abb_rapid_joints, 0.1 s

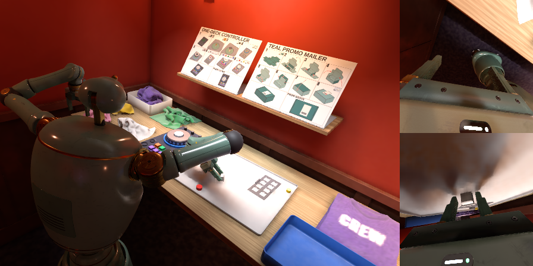R joints 126 45 -137 117 -152 115 -69, 488 -386 25, 16 -69 -71, 97 22 0, 42. L joints 170 83 -130 122 164 -140 94, 366 399 199, 0 1 -100, 0 -100 -1, 110. Torso joints 229. Base. Camera -504 -637 826, 81 32 -49, 42 -90 11
T_ROB_R: MoveAbsJ [126.4,44.7,-136.9,116.9,-151.9,115.2,-69.3], vmax, fine, tool0;
T_ROB_R: g_MoveTo 41.8;
T_ROB_L: MoveAbsJ [169.8,82.9,-130.0,121.8,164.4,-140.1,93.6], vmax, fine, tool0;
T_ROB_L: g_MoveTo 110.0;
Set_torso [229.4];
Set_base [0.0,0.0,0.0];

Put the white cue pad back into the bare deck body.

T_ROB_R: MoveAbsJ [126.3,44.7,-136.9,116.8,-152.0,115.2,-69.3], vmax, fine, tool0;
T_ROB_R: g_MoveTo 1.8;
Set_base [-0.2,0.0,0.0];
